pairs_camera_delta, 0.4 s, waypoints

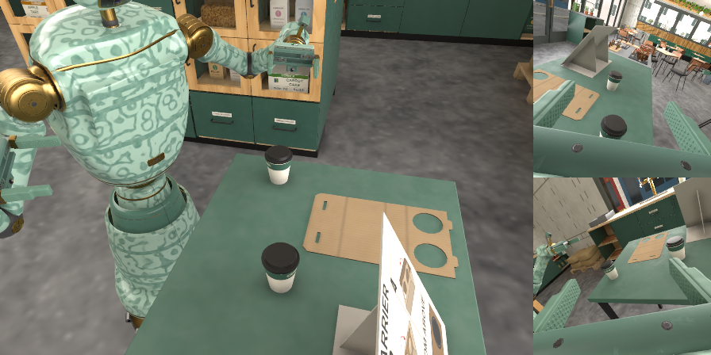R -402 -24 698, 98 -10 19, 20 77 -60, 110. L 69 -281 996, -7 69 -72, -100 -10 1, 110. Base. Camera 666, -3 -77 -63

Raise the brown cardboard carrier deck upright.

R: position x=+1 y=-1 z=+0 rotation rx=-0.1 ry=-0.1 rz=+0.0 | L: position x=+1 y=+0 z=+1 | base forward=-1 left=+106 turn_left=-10.0
